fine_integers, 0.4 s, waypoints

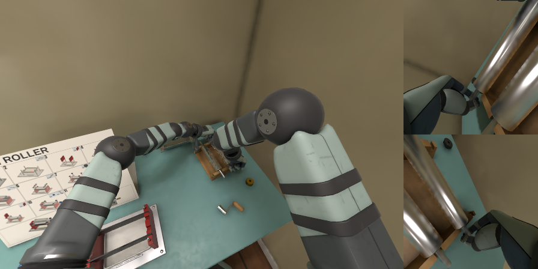R 480 -148 901, -28 15 -95, 44 -86 -26, 0, tips 13 33 104, 14 41 105, 5 37 59, -8 34 53. L 671 -54 901, 27 -15 -95, -44 86 -26, 0, tips 12 -36 104, 15 -43 105, 5 -37 58, -8 -34 52. Base. Camera 139 -2 1480, 70 -1 -72, -2 -100 0
48026,-14778,90095,-28142,-7161,3487,0,1302,3313,10410,1423,4142,10463,502,3670,5924,-818,3402,5278,67062,-5409,90136,-7039,28065,-3116,0,1243,-3578,10379,1503,-4322,10488,534,-3651,5817,-839,-3389,5241,0,0,0

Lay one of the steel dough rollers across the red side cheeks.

47927,-14753,95337,-28267,-7204,3346,51,1447,5022,9730,1769,2579,9692,503,3674,5499,-817,3403,4991,66879,-5355,95469,-7089,28081,-3135,0,1486,-5210,9724,1705,-2791,9813,534,-3649,5494,-838,-3389,4918,11,-3,-14
